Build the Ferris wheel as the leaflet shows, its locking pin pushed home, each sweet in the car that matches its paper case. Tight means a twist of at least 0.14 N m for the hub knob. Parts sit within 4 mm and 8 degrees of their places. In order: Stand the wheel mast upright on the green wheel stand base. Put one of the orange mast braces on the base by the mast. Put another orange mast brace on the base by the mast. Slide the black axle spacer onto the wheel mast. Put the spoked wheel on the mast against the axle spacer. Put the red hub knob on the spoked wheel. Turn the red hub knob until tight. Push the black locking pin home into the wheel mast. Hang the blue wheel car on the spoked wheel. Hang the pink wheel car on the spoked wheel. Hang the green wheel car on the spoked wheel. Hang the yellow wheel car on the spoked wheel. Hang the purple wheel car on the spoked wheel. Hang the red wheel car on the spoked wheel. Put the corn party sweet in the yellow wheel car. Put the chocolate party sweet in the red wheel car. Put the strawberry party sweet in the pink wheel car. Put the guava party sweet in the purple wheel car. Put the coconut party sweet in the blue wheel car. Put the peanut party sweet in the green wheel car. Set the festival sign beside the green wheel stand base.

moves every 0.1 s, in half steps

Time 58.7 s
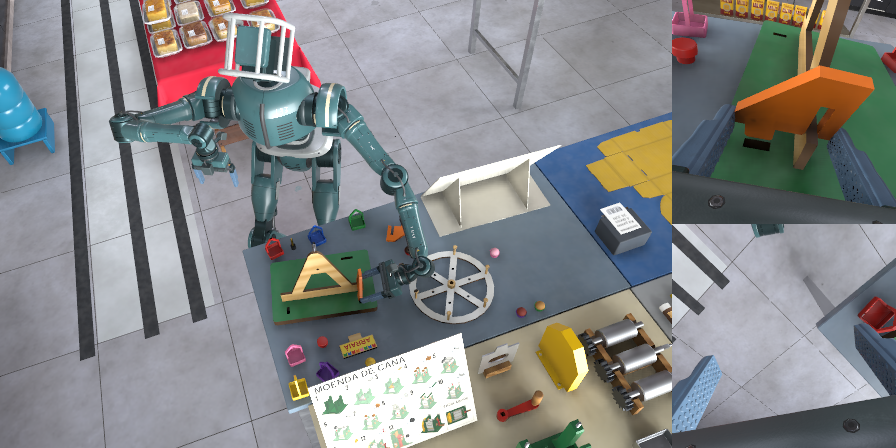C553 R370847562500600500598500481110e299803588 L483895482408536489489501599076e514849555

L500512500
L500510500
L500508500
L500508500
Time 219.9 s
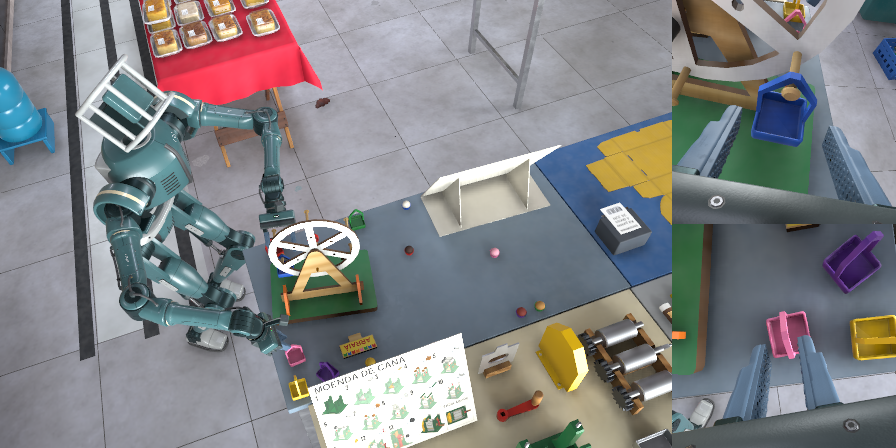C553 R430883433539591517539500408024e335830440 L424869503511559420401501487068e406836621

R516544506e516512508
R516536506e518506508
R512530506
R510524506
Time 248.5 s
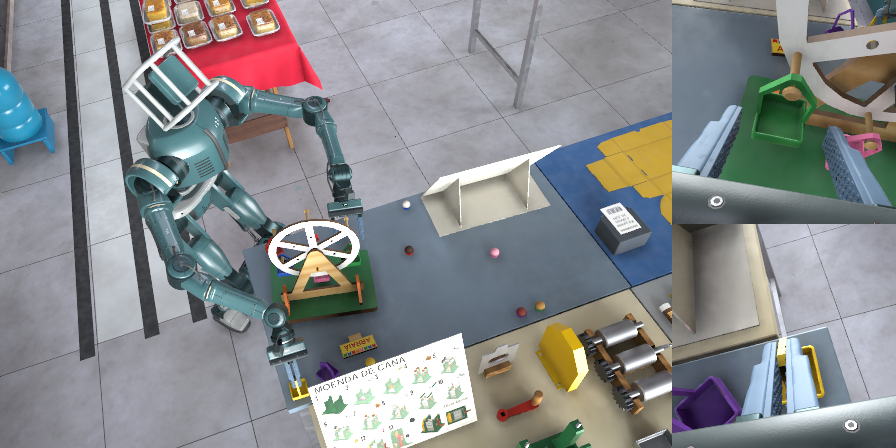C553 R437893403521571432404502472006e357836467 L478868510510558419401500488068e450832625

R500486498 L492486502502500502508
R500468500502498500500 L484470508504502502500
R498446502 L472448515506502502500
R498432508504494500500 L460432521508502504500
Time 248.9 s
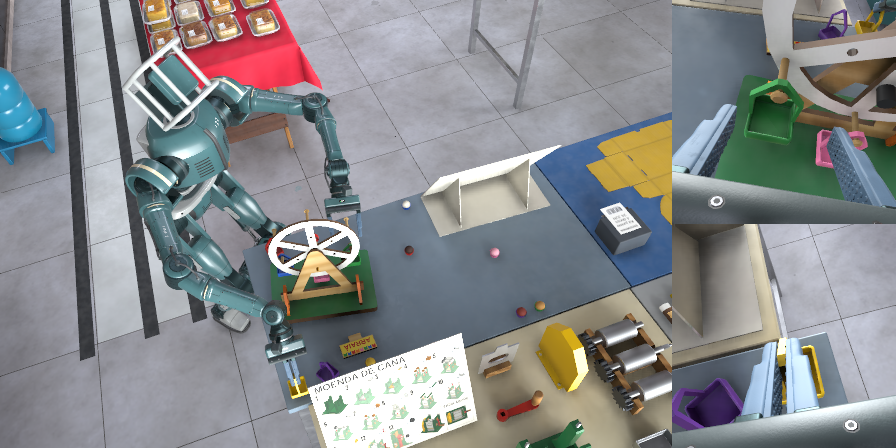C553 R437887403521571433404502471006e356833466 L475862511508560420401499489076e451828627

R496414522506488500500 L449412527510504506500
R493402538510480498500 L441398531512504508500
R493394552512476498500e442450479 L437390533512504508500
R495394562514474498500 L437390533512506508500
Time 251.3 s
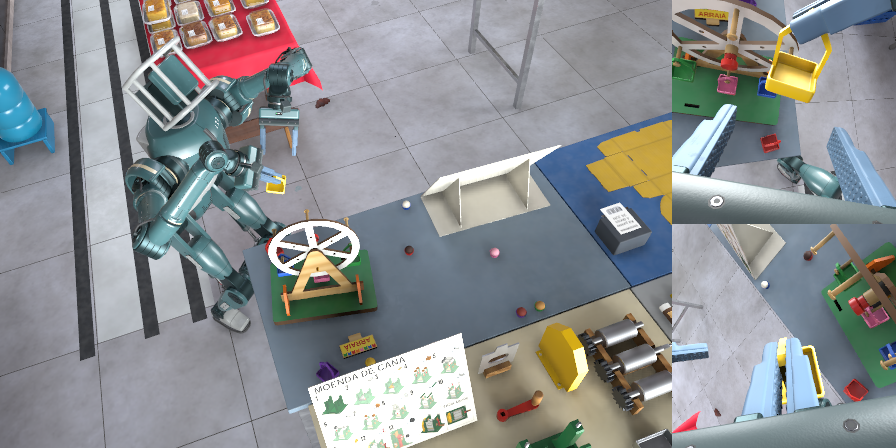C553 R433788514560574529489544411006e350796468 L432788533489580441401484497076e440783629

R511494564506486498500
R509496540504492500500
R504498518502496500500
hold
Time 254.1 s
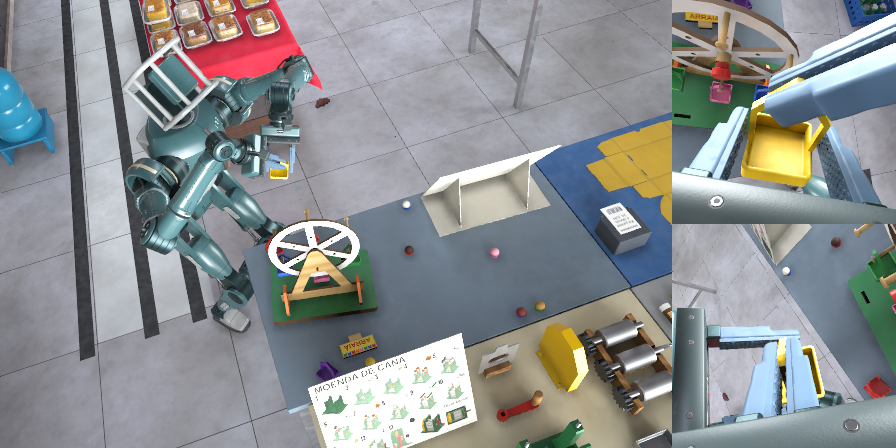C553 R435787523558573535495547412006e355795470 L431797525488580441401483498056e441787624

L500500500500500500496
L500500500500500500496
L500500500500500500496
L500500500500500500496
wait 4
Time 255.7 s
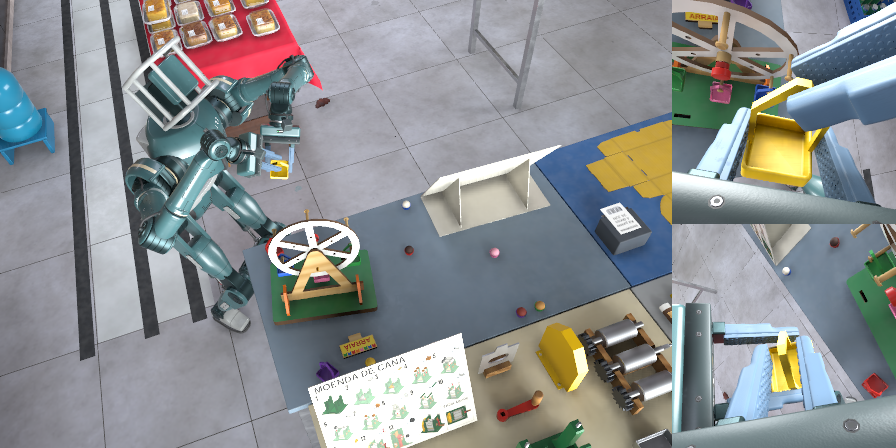C553 R432784522558573535495547412022e353794470 L431797525488580441402483498052e441787624

R470462483
R476470485
R486482490 L498506500498498498500
L496516498494498498500
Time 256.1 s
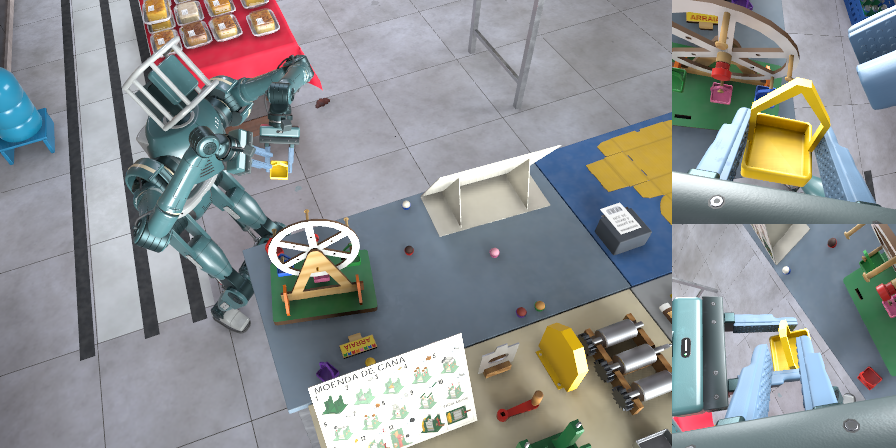C553 R428778519558573535495547412022e351792470 L431798525489579440401484497052e442787625

L494534496488496496500
L490552494482494492500
L484570488476492489500e519528542
L478584482470492487500e517530540
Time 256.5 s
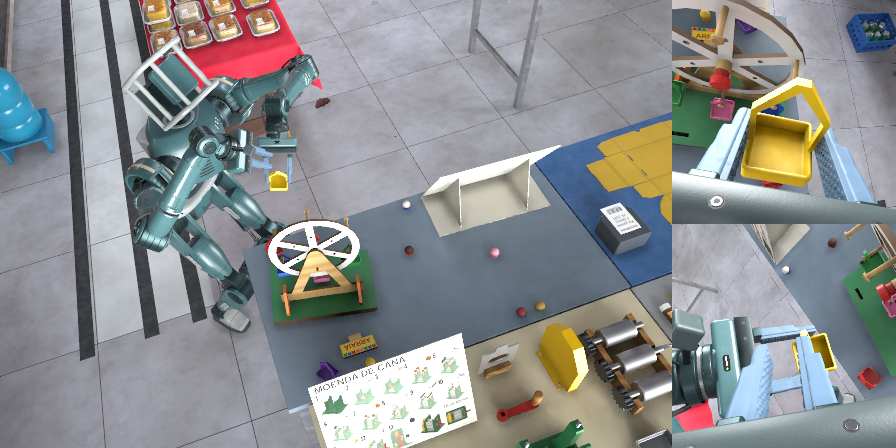C553 R428778519558573535495547412022e351792470 L429810522497570429401490494052e445792631

L475596477466492487500
L477600468464492487500
L479596458468492489500e514542484
L481590446472494489500e513562456
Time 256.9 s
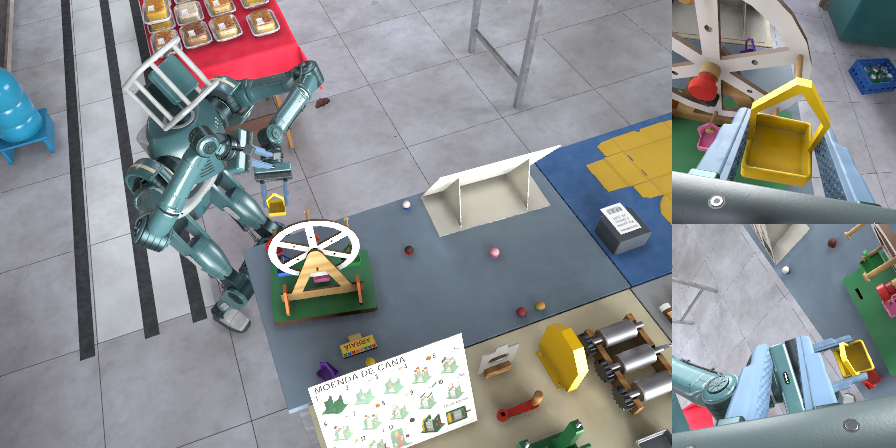C553 R428778519558573535495547412022e351792470 L424830515507551415401497490052e448800633

L487574440476494491500e511578444
L495556440482496494500e505574446
L501536452490496496500
L503522466494498498500
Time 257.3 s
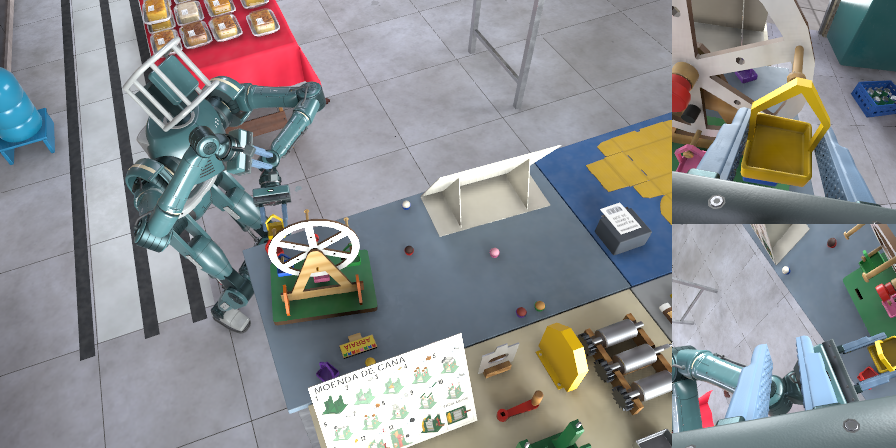C553 R428778519558573535495547412022e351792470 L423841504511542410401500488052e449813622

L502512480
hold
L500500498500500498500
hold
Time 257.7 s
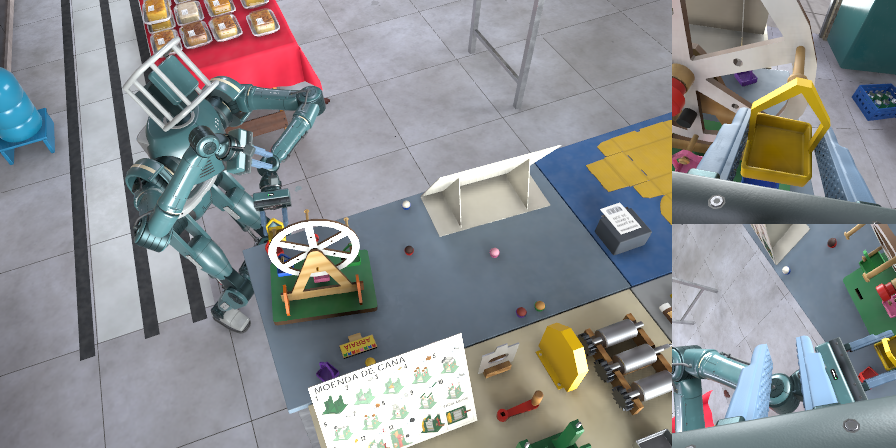C553 R428778519558573535495547412022e351792470 L423842502512541409401500487052e449816620

hold
L502498488
L501496476
L503496464500500498500
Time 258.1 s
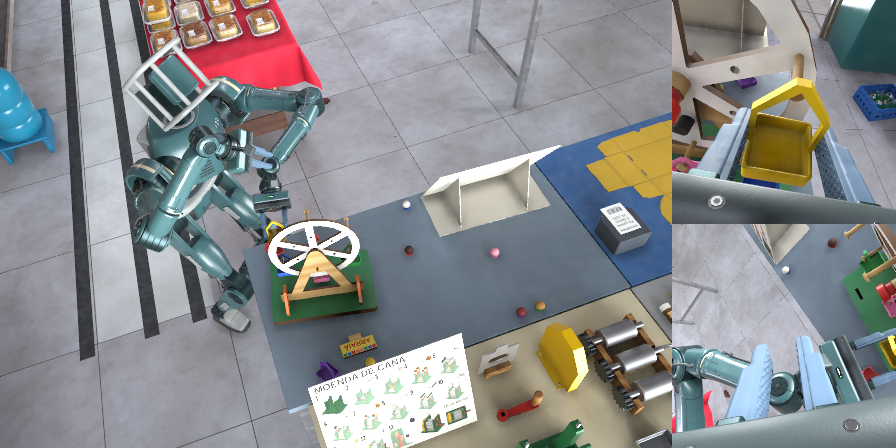C553 R428778519558573535495547412022e351792470 L424842499512541409401501487052e448816618

L503498462
L503504470
L504510482
L502512492e498506492
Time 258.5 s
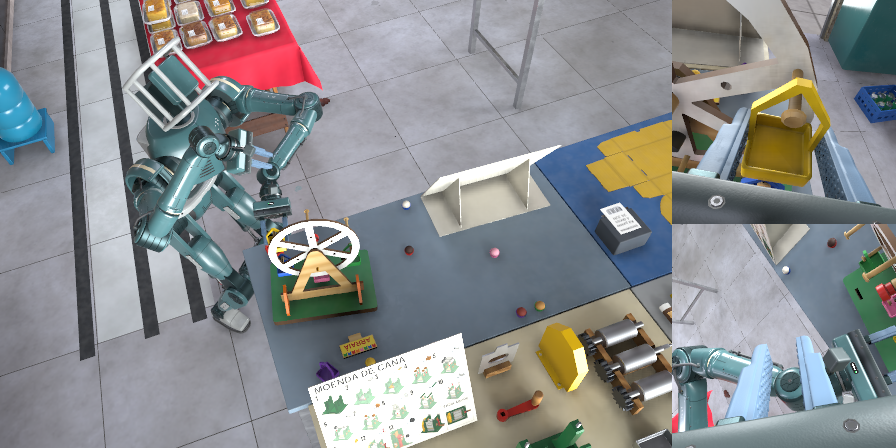C553 R428778519558573535495547412022e351792470 L424843494512541409401501487052e447816613

L500512498e500506498
L500508502498500500500e502506504
L500508502
hold
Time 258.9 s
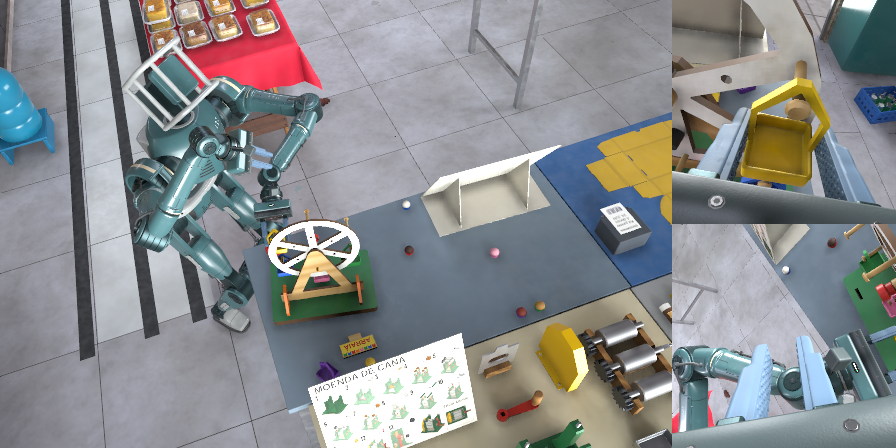C553 R428778519558573535495547412022e351792470 L424845494512540409401501487052e447818613

hold
hold
L500498500500500500516
hold
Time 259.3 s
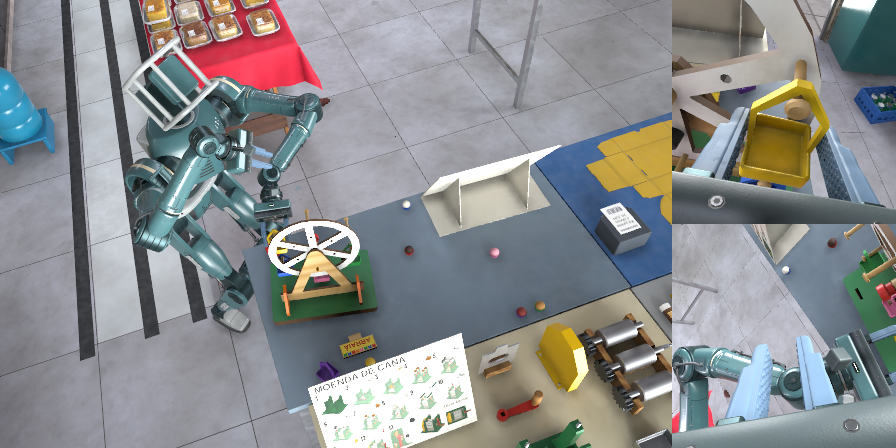C553 R428778519558573535495547412022e351792470 L424845494512540409401501487060e447818612

hold
hold
R502506494 L500498508
R504514482498504500500 L498494518
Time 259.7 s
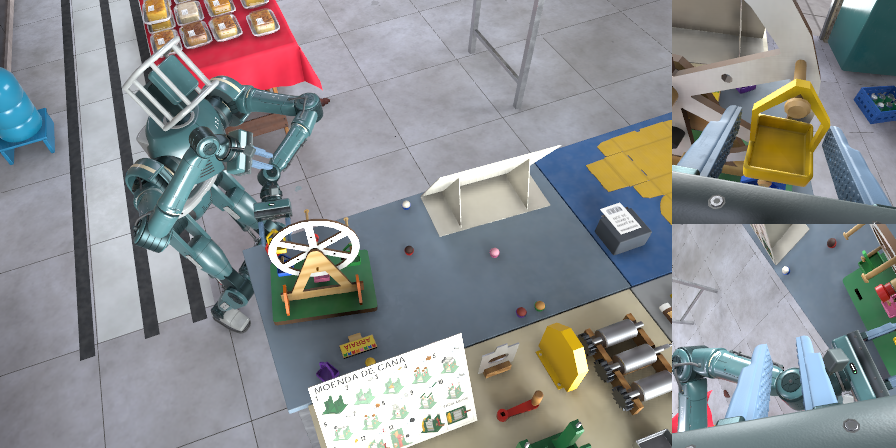C553 R428779518558573535495547412022e351792470 L424844495512540409401501487068e447818613

R509530462494508500500 L497486532
R515544440490512500500 L493480544
R520560420488516500500 L495480546
R524572403484520500500 L497484536
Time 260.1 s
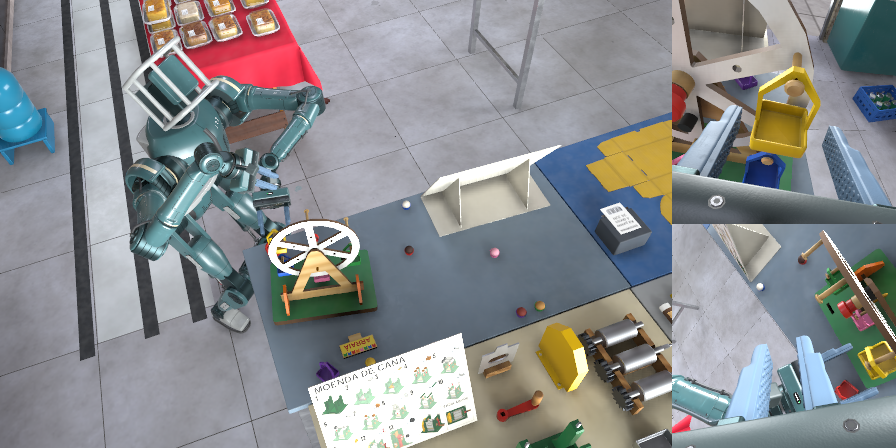C553 R432789504561575524486540409022e347797467 L423840503512540409401501487068e449816620

R526580395482522500500 L498490522e504484522
R526584393482522500500 Le500490506
R524586395484522500500
R524590397484522500500
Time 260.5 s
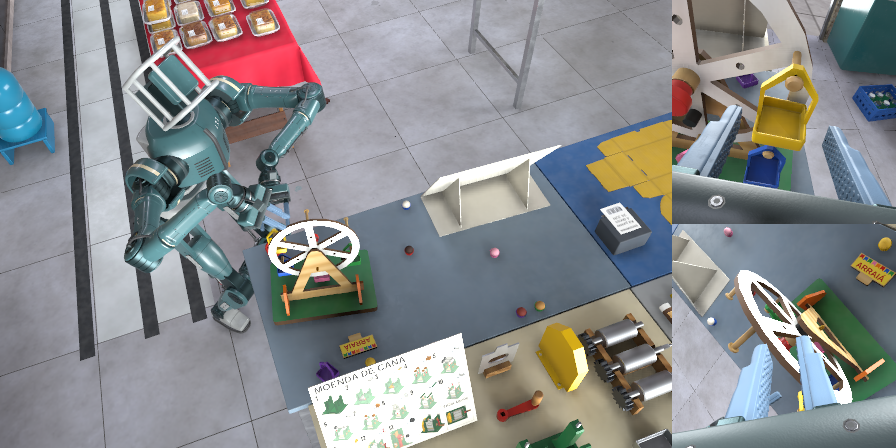C553 R438807483563577505471529409022e342805463 L423840505512540409401501487068e449814622

R522592402484520500500
R522596404484520500500e480532490
R520596408484520500500e484530492
R520600412484518500500e492530494
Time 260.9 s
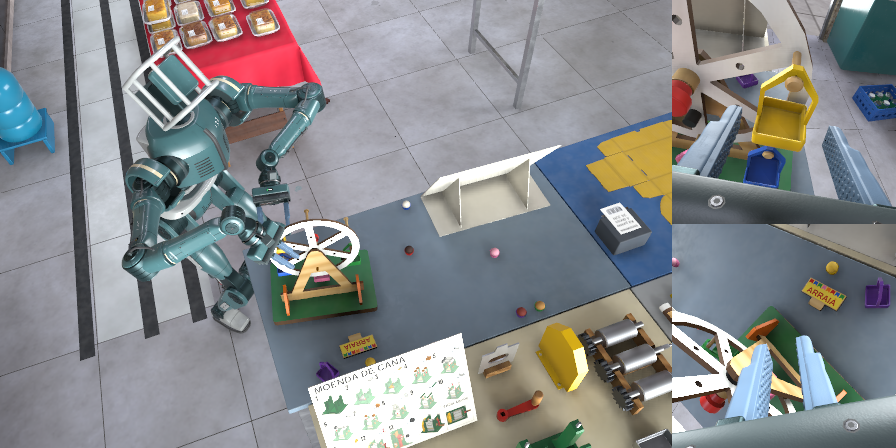C553 R442826463563577487458519411022e338812461 L423840505512540409401501487068e449814622

R518604416486518500500
R518608420486518500500
R518608420486518500500
R518608422488516500500
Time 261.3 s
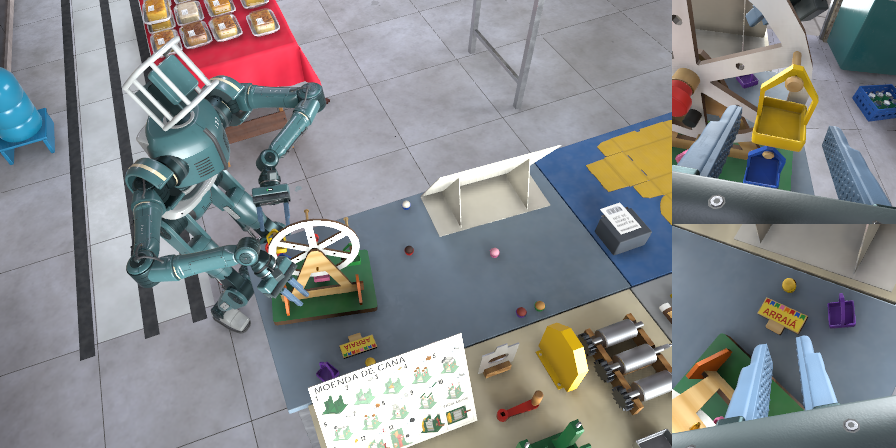C553 R447849445560575472447510416022e338819460 L423840505512540409401501487068e449814622

R516606424488516500500
R516606426488516500500
R516598428488514500500
R515582440490512500500e530526509
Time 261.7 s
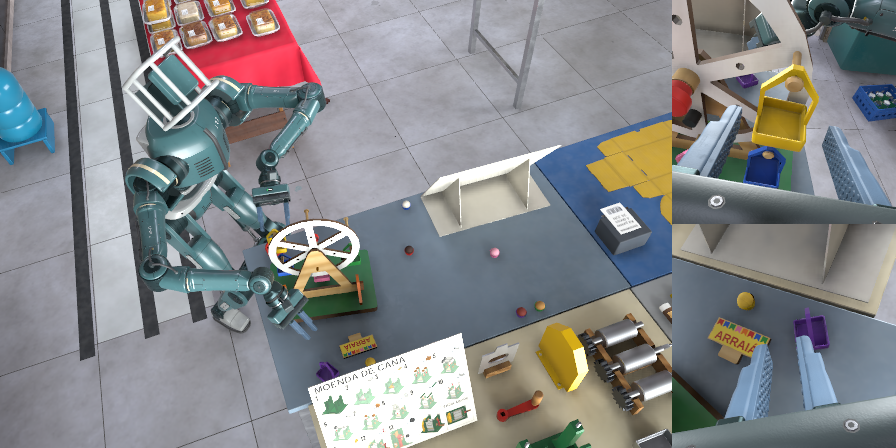C553 R450870430556573460439503421022e343827461 L423840505512540409401501487068e449814622

R511564452492510500500e526520509
R509542468494508498500e518516508
R506526482e514508504
R502510494498502500500e506502502
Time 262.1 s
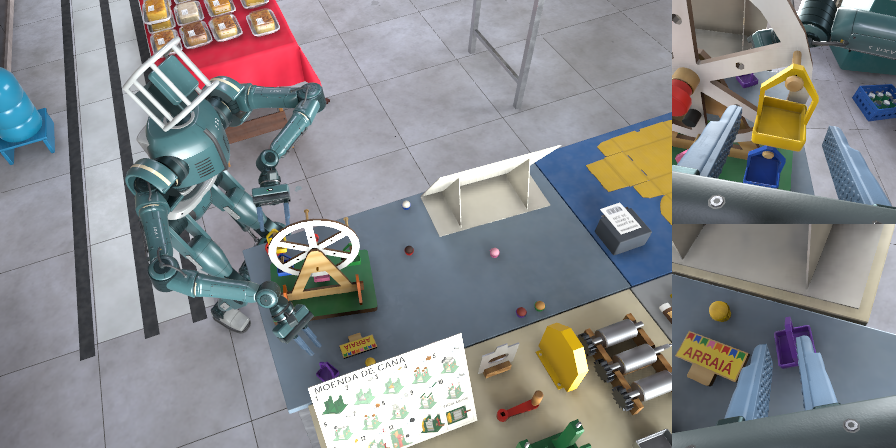C553 R452879423554571455435501424022e348830463 L423840505512540409401501487068e449815622

hold
R500498502
hold
hold
R504508496
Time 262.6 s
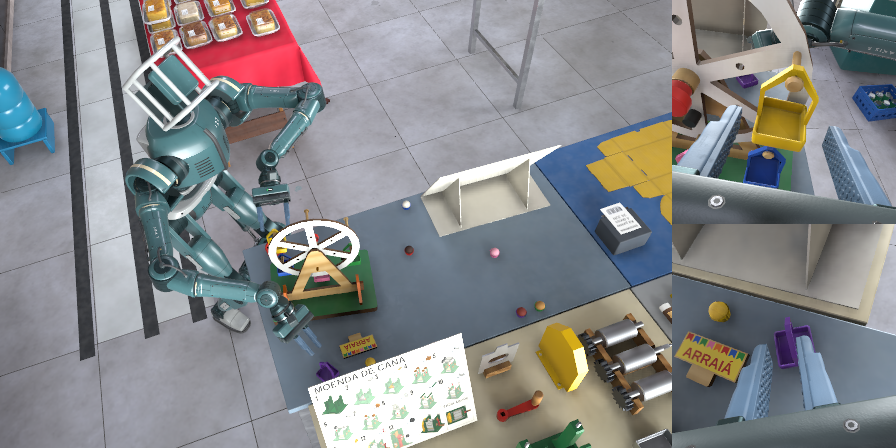C553 R452878424554571454435501424022e348830463 L423840505512540409401501487068e449815622

R510518490
R518532482
R522540478500502498500
R522542478
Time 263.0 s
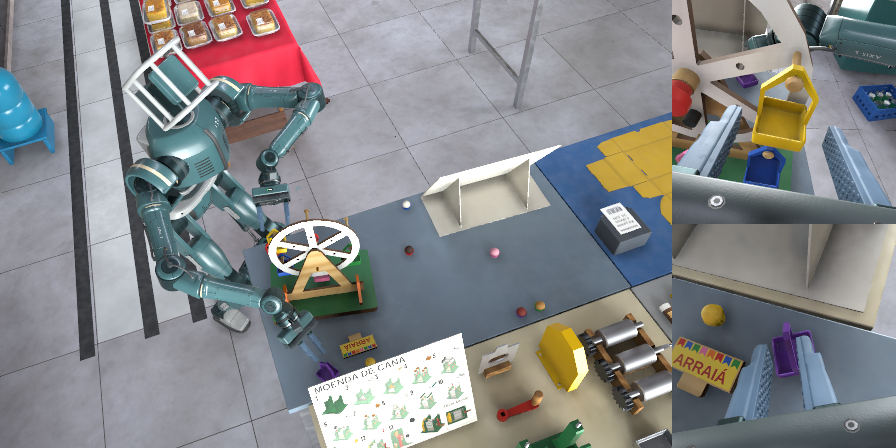C553 R455884420554571454434501424022e353833465 L423840505512540409401501487068e449815622

R520536480
R518528482
R516522486
R512520488
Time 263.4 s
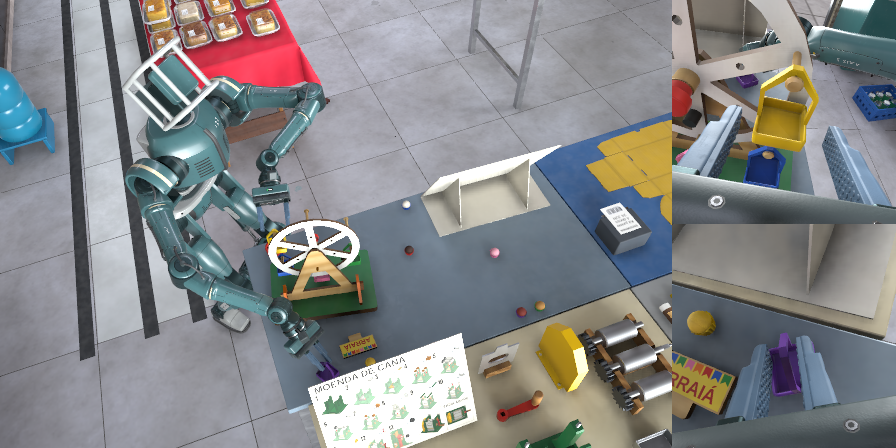C553 R459891417554570454434501425022e360837468 L423840505512540409401501487068e449814622

R510514490
R506508494
hold
hold
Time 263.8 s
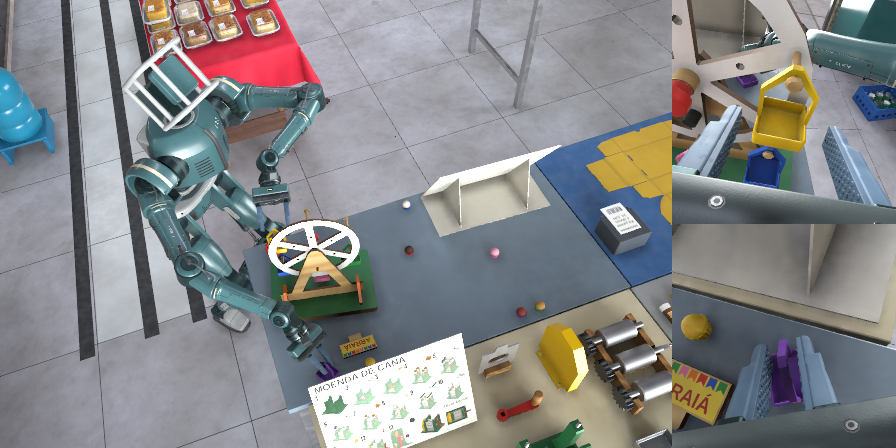C553 R460892415554570454434501425022e362838470 L423840505512540409401501487068e449814622

R500500502500500500491
hold
R500500500
R500500500500500500494
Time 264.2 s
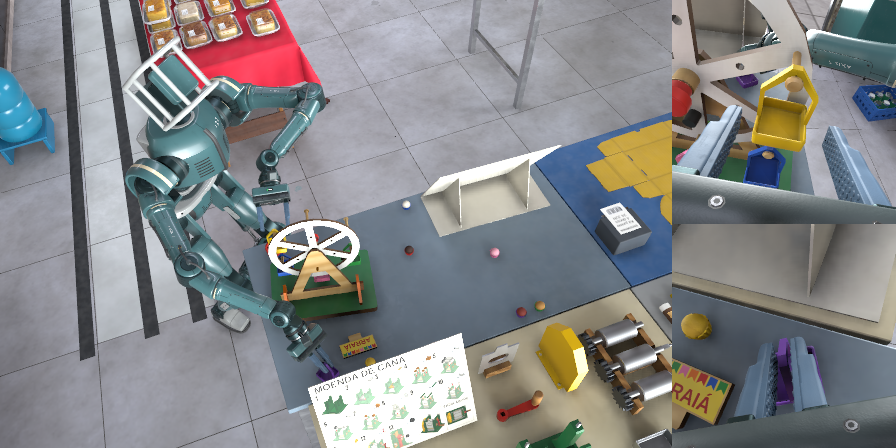C553 R460893415554570454434501425009e362838470 L423840505512540409401501487068e449815622

R500500500
R500500500500500500497
hold
hold
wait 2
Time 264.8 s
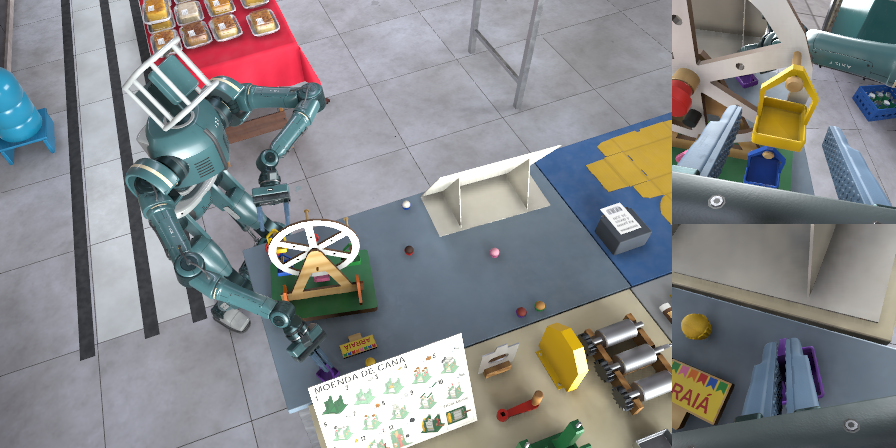C553 R460893415554570454434501425006e362838470 L423840505512540409401501487068e449815622

R500490500 L504490508504502502508
R502478500 L510480516510504504500
R502462500 L521466528518504506500
R500456500 L529456535524506509500
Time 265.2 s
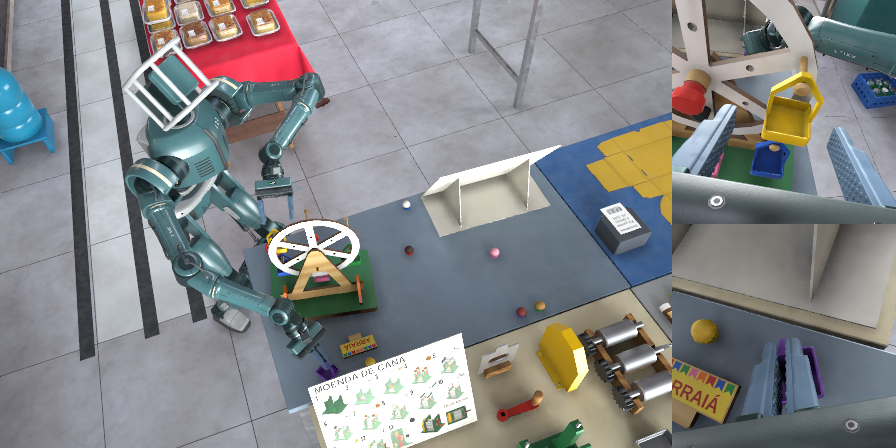C553 R460887416554570454434501425006e362836469 L426835509508548413401499490076e449807626

R498462498500500502500 L531448541526506509500
R500474500 L529448539524506509500
R502486500 L521462530518504510500
R500496500 L512474520512504508500
